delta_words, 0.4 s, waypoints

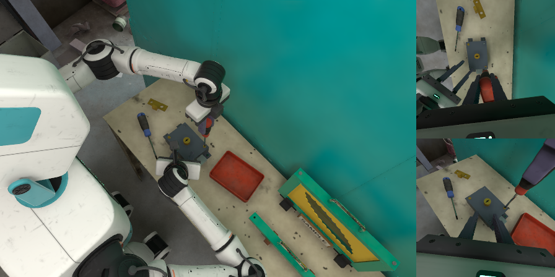R -44 968 381, 6 79 61, 99 0 -11, 42. L 29 844 430, 0 100 0, 69 0 72, 28. Base. Camera 1049, 4 91 42, 100 -4 0

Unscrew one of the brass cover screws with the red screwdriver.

R right 0 L up 3 cw 37 close 27 B500500500
